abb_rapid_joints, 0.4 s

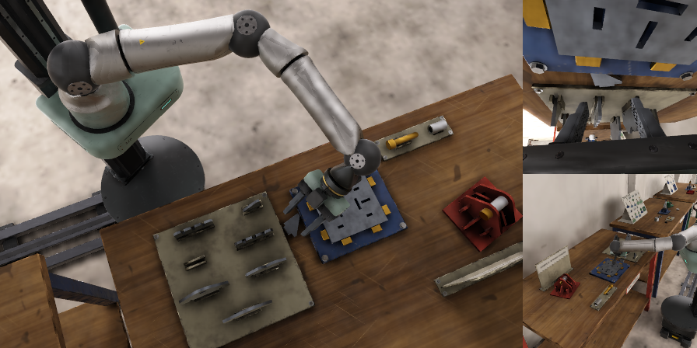R joints -55 84 -76 71 -146 -82 -83, 606 83 46, -16 -69 -71, 97 -23 0, 56. Torso joints 529. Camera 693 -165 1045, -21 27 -94, 77 63 0
MoveAbsJ [-54.8,83.7,-76.3,70.8,-146.2,-81.6,-82.9], vmax, fine, tool0;
g_MoveTo 56.3;
Set_torso [529.4];

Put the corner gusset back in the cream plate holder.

MoveAbsJ [-54.5,85.7,-74.9,72.5,-145.3,-78.3,-83.0], vmax, fine, tool0;
